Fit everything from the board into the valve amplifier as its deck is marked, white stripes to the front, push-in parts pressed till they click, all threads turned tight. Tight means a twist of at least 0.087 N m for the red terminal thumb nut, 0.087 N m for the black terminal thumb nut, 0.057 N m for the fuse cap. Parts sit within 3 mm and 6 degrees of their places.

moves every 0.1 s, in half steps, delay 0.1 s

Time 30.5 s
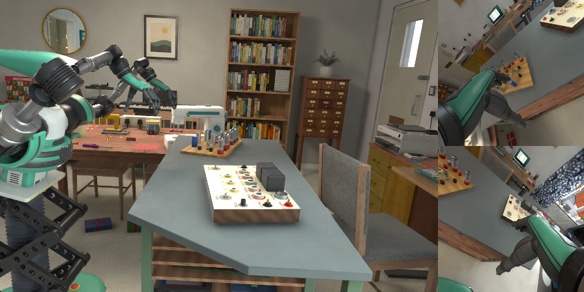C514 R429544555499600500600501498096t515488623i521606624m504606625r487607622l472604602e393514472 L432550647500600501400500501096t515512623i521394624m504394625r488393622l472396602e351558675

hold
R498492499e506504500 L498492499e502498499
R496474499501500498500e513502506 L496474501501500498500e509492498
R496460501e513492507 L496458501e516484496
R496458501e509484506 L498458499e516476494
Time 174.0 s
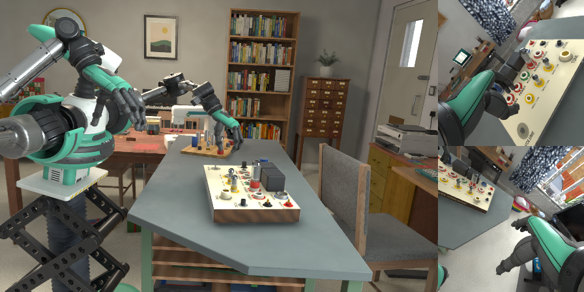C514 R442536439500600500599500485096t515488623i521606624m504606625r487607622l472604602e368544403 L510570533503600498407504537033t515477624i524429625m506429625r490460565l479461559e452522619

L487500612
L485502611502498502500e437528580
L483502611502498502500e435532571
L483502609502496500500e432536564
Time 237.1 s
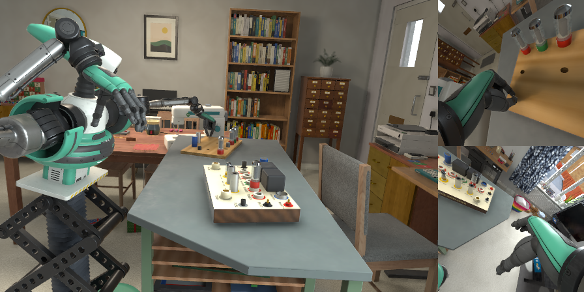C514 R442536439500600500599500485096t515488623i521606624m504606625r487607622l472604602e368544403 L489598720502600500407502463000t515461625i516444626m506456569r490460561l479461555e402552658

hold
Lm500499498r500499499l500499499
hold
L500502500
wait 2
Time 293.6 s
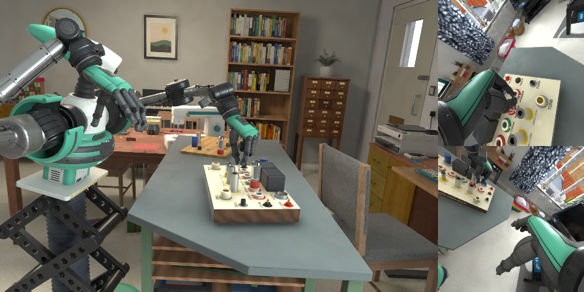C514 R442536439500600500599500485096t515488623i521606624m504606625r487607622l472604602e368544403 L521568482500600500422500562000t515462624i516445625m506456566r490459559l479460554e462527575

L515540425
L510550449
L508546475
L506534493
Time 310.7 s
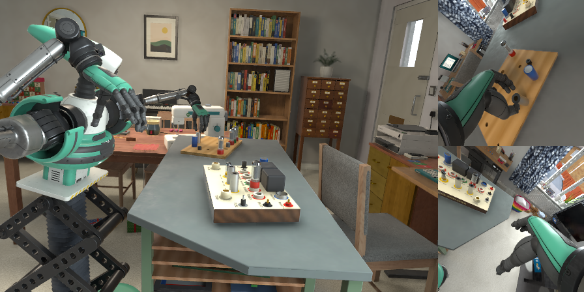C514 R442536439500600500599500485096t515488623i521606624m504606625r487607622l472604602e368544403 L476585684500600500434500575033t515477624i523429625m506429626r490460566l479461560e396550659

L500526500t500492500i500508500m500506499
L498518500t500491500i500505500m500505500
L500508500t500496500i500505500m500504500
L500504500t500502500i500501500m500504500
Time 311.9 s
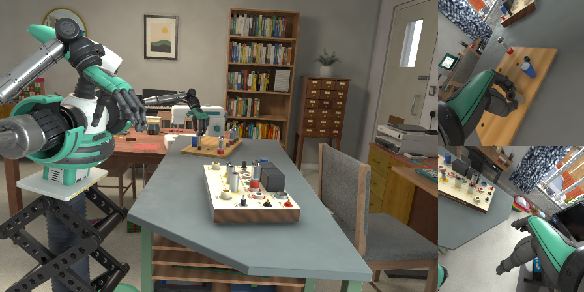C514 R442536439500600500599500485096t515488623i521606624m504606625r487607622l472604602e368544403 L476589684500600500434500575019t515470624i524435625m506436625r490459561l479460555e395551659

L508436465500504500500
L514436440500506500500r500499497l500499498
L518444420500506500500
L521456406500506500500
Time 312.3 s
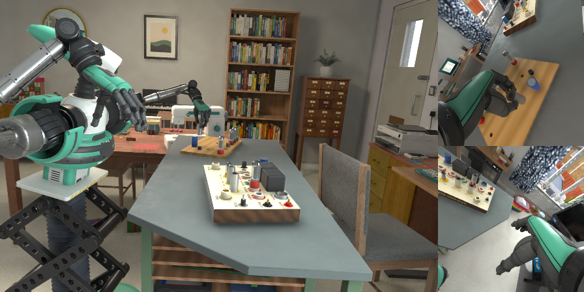C514 R442536439500600500599500485096t515488623i521606624m504606625r487607622l472604602e368544403 L478576674500600500436500577019t515470624i524435625m506436625r490459558l478459553e395550659

L523466399500508502500r500499498l500499499
L524476395498510502500
L524482395498510500500e514502501
L524486395498510500500e518502500
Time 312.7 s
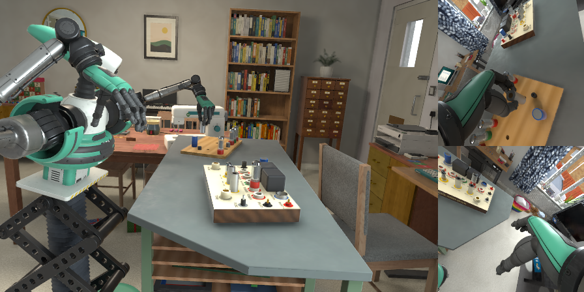C514 R442536439500600500599500485096t515488623i521606624m504606625r487607622l472604602e368544403 L483569653500600500441500581019t515470624i524435625m506436625r490458556l478458551e396549659

L524488393500512500500e525498498
L525490393500512500500
L524490395498510500500
L524488395498510500500
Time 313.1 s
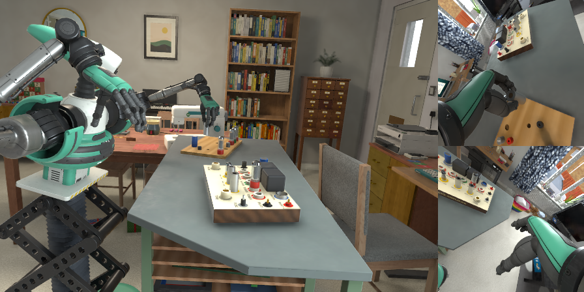C514 R442536439500600500599500485096t515488623i521606624m504606625r487607622l472604602e368544403 L489567630500600501448499585019t515470624i524435625m506436625r490458556l478458551e401549658

L524490395498510500500
L524488395498510500500
L524488395500512500500
L525490393500512500500
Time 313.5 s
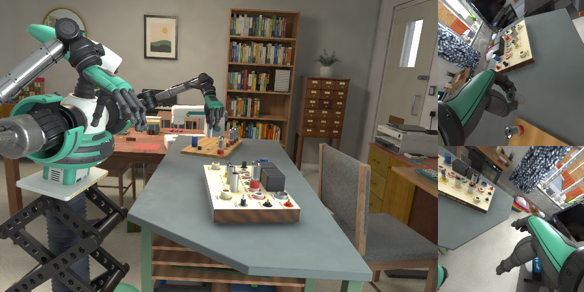C514 R442536439500600500599500485096t515488623i521606624m504606625r487607622l472604602e368544403 L494564607500600500455500589019t515470624i524435625m506436625r490458556l478458551e412546656

L525490393500510500500e563480477
L524488395498510500500e564478470
L524488395498510498500e566478464
L524490395498510500500e567482458
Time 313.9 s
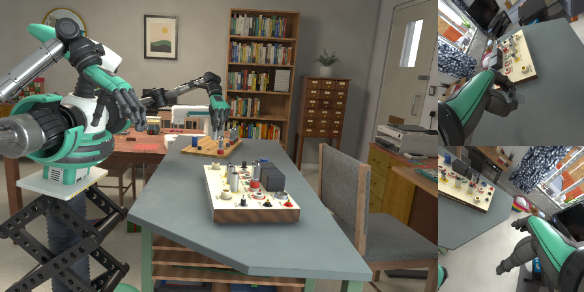C514 R442536439500600500599500485096t515488623i521606624m504606625r487607622l472604602e368544403 L500562584500600500462500593019t515470624i524435625m506436625r490458556l478458551e426542650

L524488395498510500500e566480452
L524490395500510500500
L524490393500510498500
L523492392498510498500
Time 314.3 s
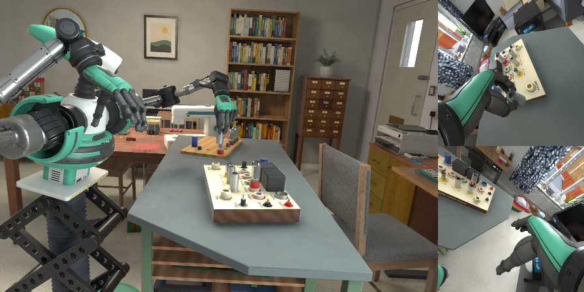C514 R442536439500600500599500485096t515488623i521606624m504606625r487607622l472604602e368544403 L505560561499600500469499595019t515470624i524435625m506436625r490458556l478458551e441538640

L522494394498510500500
L524498397500510500500e550484425
L524506403500508498500e544482424
L519514418498508498500
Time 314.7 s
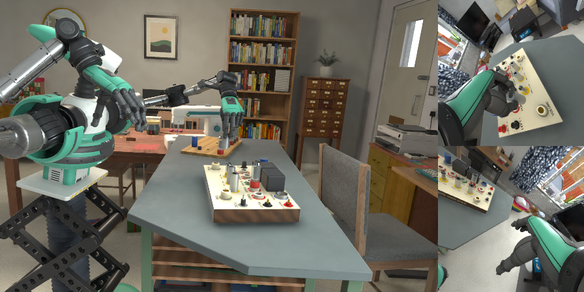C514 R442536439500600500599500485096t515488623i521606624m504606625r487607622l472604602e368544403 L510559538499600501477499597019t515470624i524435625m506436625r490458556l478458551e453535624

L514522438498506500500
L508528465
L503528486i497514495m500511495r499499500
L500516498
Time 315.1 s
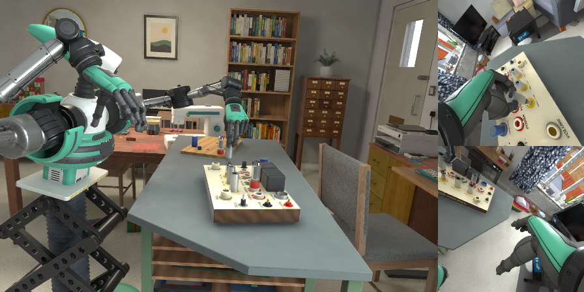C514 R442536439500600500599500485096t515488623i521606624m504606625r487607622l472604602e368544403 L513564527499600500480500598019t515470624i524435625m506436625r490458556l478458551e459535613

hold
hold
hold
L498502500498500498500
L496506501
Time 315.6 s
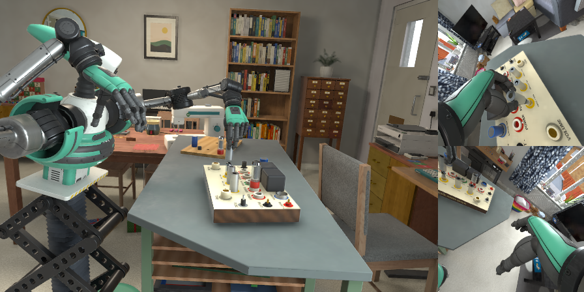C514 R442536439500600500599500485096t515488623i521606624m504606625r487607622l472604602e368544403 L513566527500600500480500598019t515470624i523436625m506436625r489457556l478458551e459536613

L498516502498500498500
L500524502
L500534500
L500538500
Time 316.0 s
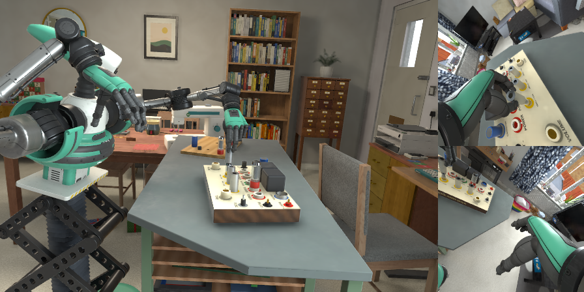C514 R442536439500600500599500485096t515488623i521606624m504606625r487607622l472604602e368544403 L513569527501600499480501598019t515470624i523436625m506436625r489457556l478458551e459538615

L500538500e499510506
L498532500
L498522500
L500514500
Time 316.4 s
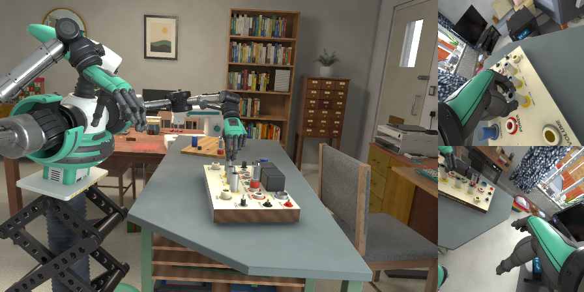C514 R442536439500600500599500485096t515488623i521606624m504606625r487607622l472604602e368544403 L513577527501600499480501598019t515470624i523436625m506436625r489457556l478458551e459540616

hold
hold
hold
L500500502
L499504504
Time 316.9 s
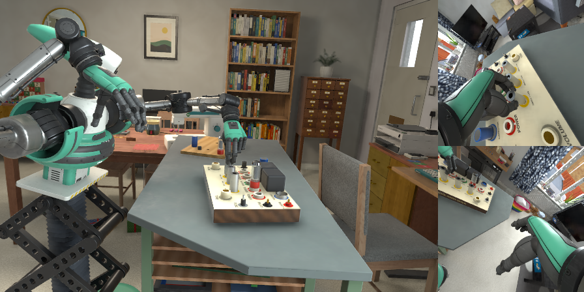C514 R442536439500600500599500485096t515488623i521606624m504606625r487607622l472604602e368544403 L513579527501600499480501598019t515470624i523436625m506436625r489457556l478458551e459541616

L500510502
L498512500
L498512500
L500512500
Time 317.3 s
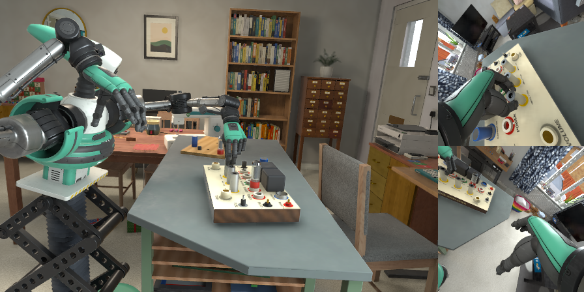C514 R442536439500600500599500485096t515488623i521606624m504606625r487607622l472604602e368544403 L513580527501600499480501598019t515470624i523436625m506436625r489457556l478458551e459542617

hold
hold
hold
L500500500502500502500t502482494i499510497m500508497
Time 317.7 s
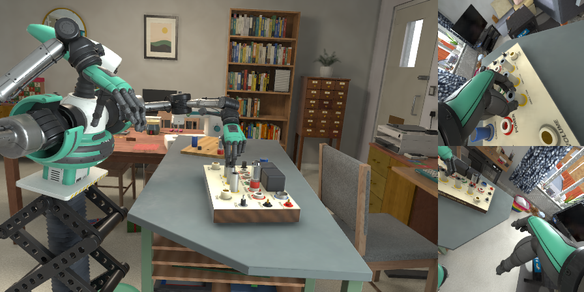C514 R442536439500600500599500485096t515488623i521606624m504606625r487607622l472604602e368544403 L513582527501600499480501598019t515470624i523436625m506437625r489457556l478458551e459543617

L500498500t500494498i500503499m500503499
L500496500t500501500i500499500m500499500
Lt500501500i500499500m500499500
Lt500501500i499498500m500498500
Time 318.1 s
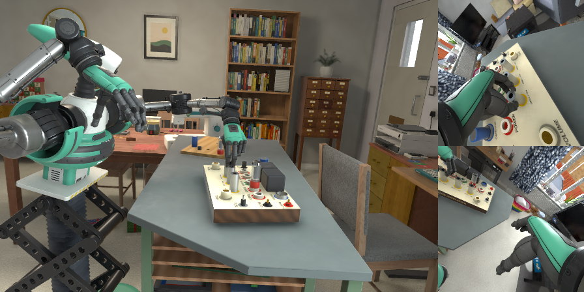C514 R442536439500600500599500485096t515488623i521606624m504606625r487607622l472604602e368544403 L513581527500600500480501598021t515471624i523435625m506436625r489457556l478458551e459543616

Lt500502500i500498500m500498500
L500494500t500502500i500497500m500497500
L500490500i500498500
L500486498t500502500i500499500r500501502l501502502
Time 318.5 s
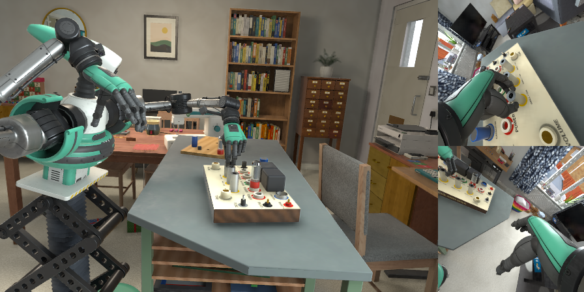C514 R442536439500600500599500485096t515488623i521606624m504606625r487607622l472604602e368544403 L513581527500600500480501598026t515474624i523432625m506433625r489457556l478458551e459542616

L500482498m500499500r500502506l500501502
L500480498r500501504l501502505
L500480498t501498500i501502500m500502500r500501507l501501507
L500484498t501496500i501504500m500504500
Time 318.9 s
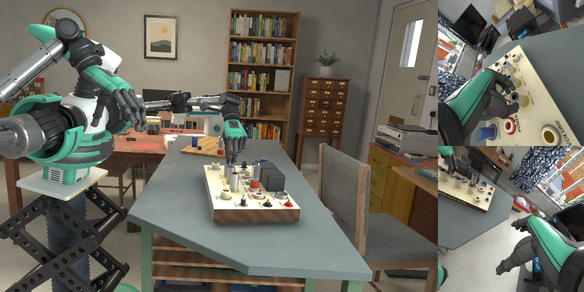C514 R442536439500600500599500485096t515488623i521606624m504606625r487607622l472604602e368544403 L513577527500600499480501598029t514475624i523431625m506431625r490459561l478460554e459541615

L500488498i500504500
Lt500496500i500505500m500504500
Li500505500m500504500
Lt500497500i500505500m500504500
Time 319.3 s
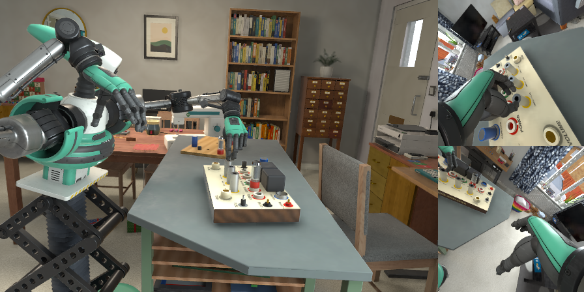C514 R442536439500600500599500485096t515488623i521606624m504606625r487607622l472604602e368544403 L513575526500600499480501598021t515471624i524436625m506435625r490460566l479461560e459540615

Lt500497500i500505500m500504500
Lt500497500i500505500m500504500
Lt500497500i500505500m500504500
Lt500497500i500505500m500504500
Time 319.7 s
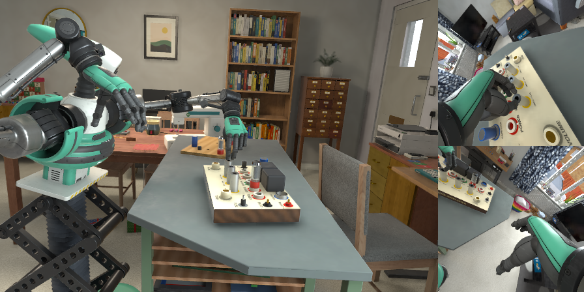C514 R442536439500600500599500485096t515488623i521606624m504606625r487607622l472604602e368544403 L513575526500600499480501598011t515468624i524442625m506441625r490460566l479461560e459540615

Lt500496500i500505500m500504500
Li500505500m500504500
L500500500t499496500m500504500
L500504500t499496500m500504500
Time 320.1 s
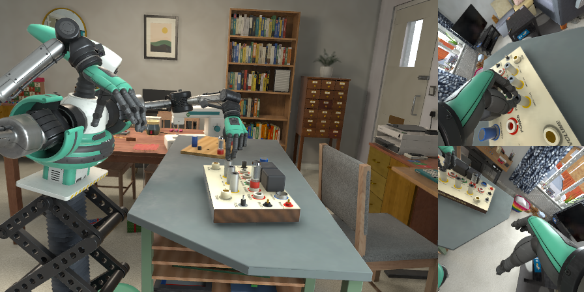C514 R442536439500600500599500485096t515488623i521606624m504606625r487607622l472604602e368544403 L513575526500600499480501598002t516464624i524448626m506446625r490460566l479461560e459540615

L500508500t500496500
L500510502t500496500
L500510502t500497499i499502499m500501499
L498514502t501489496i498506497m500506497r500500498l500500498e500498502
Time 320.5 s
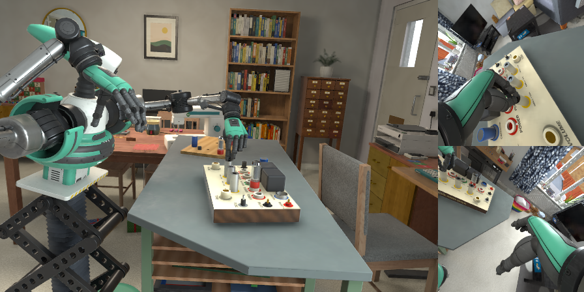C514 R442536439500600500599500485096t515488623i521606624m504606625r487607622l472604602e368544403 L513576526501600499480501598000t515460624i524449626m506449625r490460566l479461560e459541615

L498518500t502480491i497510495m499510494r500500497
L500522500t503477489i497512495m499512494l501500497
L500526500502502502500i497511495r500500497
L500530500r500500497l501499498
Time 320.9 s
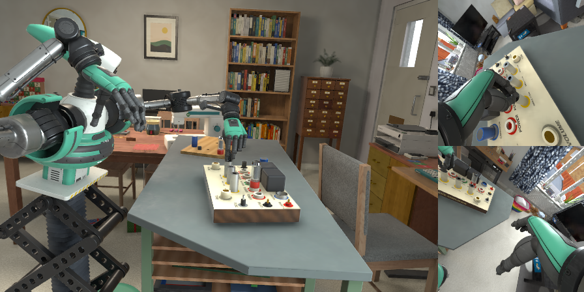C514 R442536439500600500599500485096t515488623i521606624m504606625r487607622l472604602e368544403 L513576527501600499480501598000t515456623i524451625m505451624r490460563l479461558e459540615

L500534500t503480491i496508496l500500498
L502538502m501507496r500500497l500500498
L503542505l500500498
L503546505r500499497l500499498
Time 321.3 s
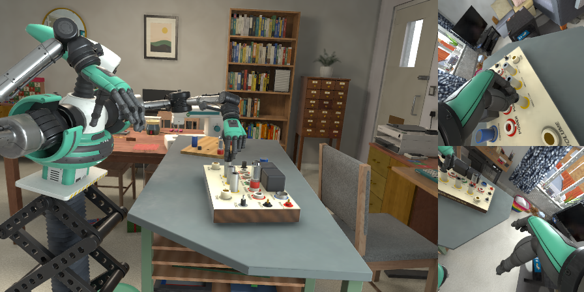C514 R441536439500600500599500485096t515488623i521606624m504606625r487607622l472604602e368544403 L512577526501600498481502598000t514455622i523454624m504454623r490460560l479460555e459541615

L501550504l500499498
L506504501502500502500r500499498l500499498
L506504501503500503500r500499499l500499498
R506500499 Lr500499499
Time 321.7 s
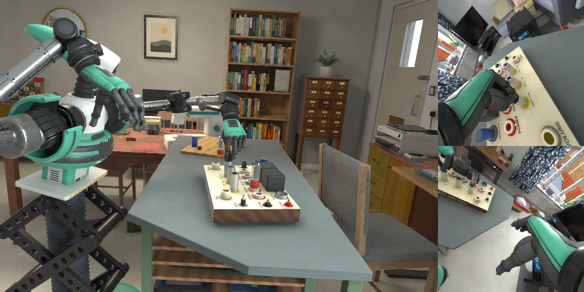C514 R441536439500600500599500485096t515488623i521606624m504606625r487607622l472604602e368544403 L512577526500600499480501598000t513454622i523454624m503453623r490459557l478459552e459541615

Li497509496r500499499
Lr500499499
hold
L503498505502500500500t504485493i498508496m502506496r500499499l500499499
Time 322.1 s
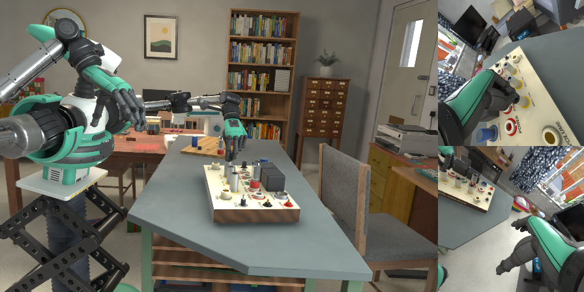C514 R442536439500600500599500485096t515488623i521606624m504606625r487607622l472604602e368544403 L513577526500600499480501598000t513453622i522452624m503453623r490458556l478458551e459541615

L503484507t502494497i500504499m502502499r500499498l500499498
L503470521502496500500t502497498i501501499m501501499r500500499l500500499
L506466545500490500500t500509500i502492501m500491501r500500503l500500502
L509472570500486500500t500521501i503481501m500480502r500503509l501502506e476488544
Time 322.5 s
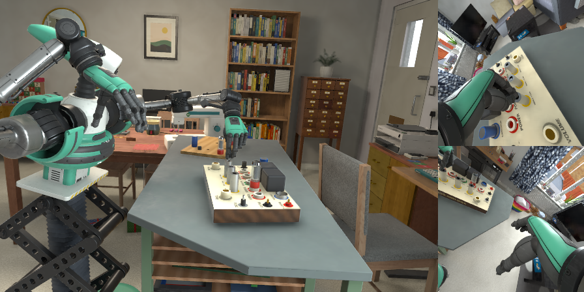C514 R442536439500600500599500485096t515488623i521606624m504606625r487607622l472604602e368544403 L513574528500600500479500598000t514454622i524451625m505452624r490457554l478458549e459540616

L512480591500482500500t499525502i502479501m500477502r500502507l501502506e467490556
L513486604500480500500i500484500m501484501e461498561
L514494610500478500500t500508501r500500502e457508562
L514496610502478500500i499498500r500500502l500500502e456506556
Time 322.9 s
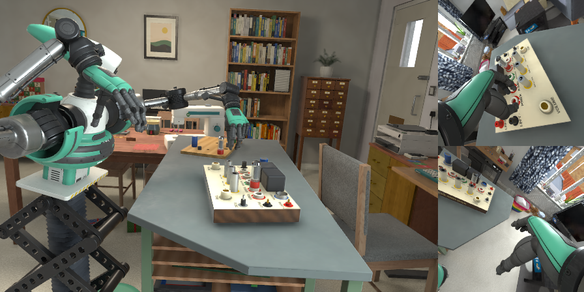C514 R442536439500600500599500485096t515488623i521606624m504606625r487607622l472604602e368544403 L516569546500600500467501594032t514477623i526430626m505429626r490459562l478460556e452539627

L514500608502478500500i499500500r500500502e458504548
L514502608500478500500t501499500r500500502l500500502
L514502610500478500500i499501499m501501499r500500502
L516502610502478500500
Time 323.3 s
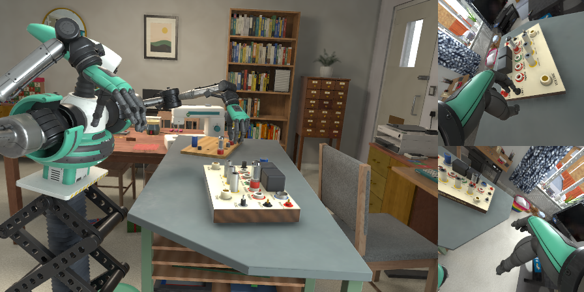C514 R442536439500600500599500485096t515488623i521606624m504606625r487607622l472604602e368544403 L519569570500600499452501588037t514479624i524427626m505427626r490459565l478460558e443540638

L516502608502478500500
L516504608500478500500l501501501
L514502608500478500500
L514502608500478500500e471500520
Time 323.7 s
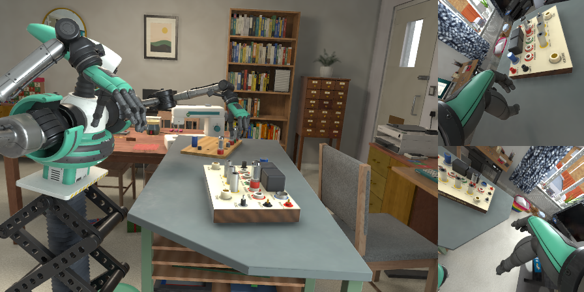C514 R442536439500600500599500485096t515488623i521606624m504606625r487607622l472604602e368544403 L522570593500600500438501578035t515479624i524428625m506428625r490459566l478460559e435543645

L514502610502478500500e476498515
L516500610502478500500e483498511
L516502608500478500500
L514502608500478500500
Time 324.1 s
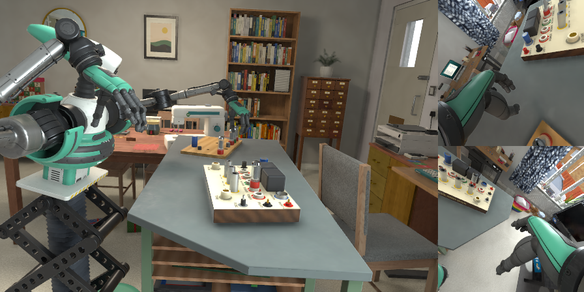C514 R442536439500600500599500485096t515488623i521606624m504606625r487607622l472604602e368544403 L525570617500600500426500567035t515479624i524428625m506428625r490459566l479461559e430543648

L514502608502478500500
L514502608502478500500
L515502606500478498500
L515502598500480498500
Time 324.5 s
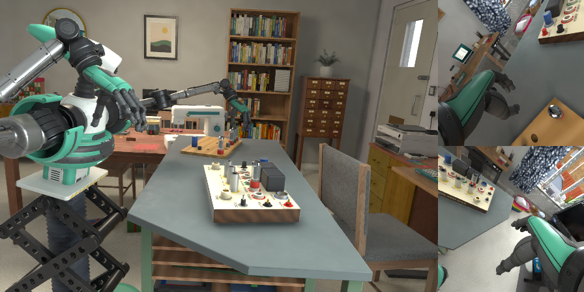C514 R442536439500600500599500485096t515488623i521606624m504606625r487607622l472604602e368544403 L528571641500600499416500554035t515479624i524428625m506428625r490459566l479461559e429543649

L511502585502482500500
L510500566502486500500
L508500547502490500500
L504500526
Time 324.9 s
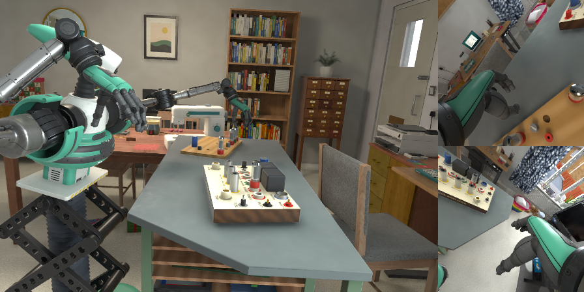C514 R442536439500600500599500485096t515488623i521606624m504606625r487607622l472604602e368544403 L530571659500600499409500542035t515479624i524428625m506428625r490459566l479461559e433542646

L502500511500498498500
hold
hold
hold
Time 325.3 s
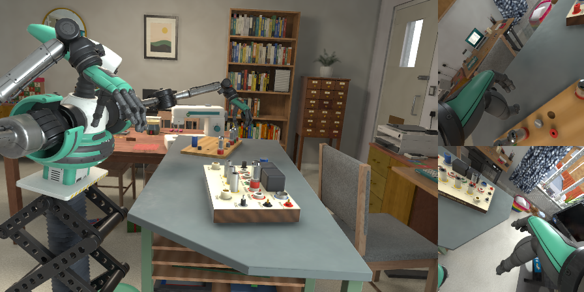C514 R442536439500600500599500485096t515488623i521606624m504606625r487607622l472604602e368544403 L531571663500600500408501540035t515479624i524428625m506428625r490459566l479461559e435542645

B499502500
B498510500
B496520500
B494530500
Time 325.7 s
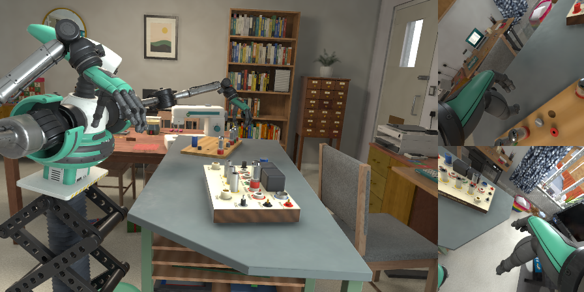C514 R442537440500600500599500485096t515488623i521606624m504606625r487607622l472604602e368544405 L531570664500600500408500540035t515479624i524428625m506428625r490459566l479461559e435542647

B492538500
B491544500
L500500502 B490548500
B490548500
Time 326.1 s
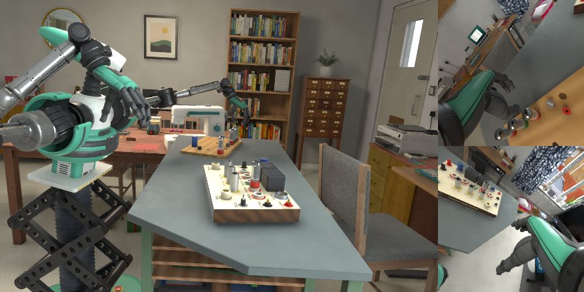C514 R441536459500600500599500485096t515488623i521606624m504606625r487607622l472604602e367544420 L530571683500600500408501540035t515479624i524428625m506428625r490459566l479461559e434542662

B490546499
B491542499
B493536500
B495528500
